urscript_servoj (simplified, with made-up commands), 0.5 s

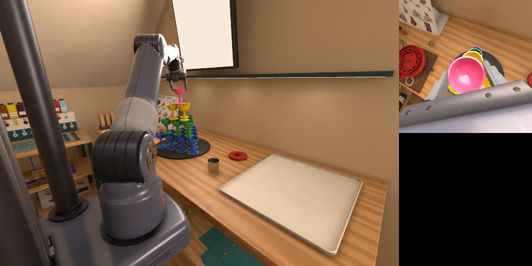R joints -45 52 27 -4 66 6, 589 506 376, 45 36 -82, 63 -77 1, 71. Torso joints 581. Base. Camera -67 -383 445, 64 70 -30, 73 -68 -2
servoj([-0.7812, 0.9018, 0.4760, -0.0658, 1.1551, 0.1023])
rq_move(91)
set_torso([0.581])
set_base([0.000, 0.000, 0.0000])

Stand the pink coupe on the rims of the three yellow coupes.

servoj([-0.7810, 0.9000, 0.4912, -0.0661, 1.1431, 0.1030])
rq_move(61)
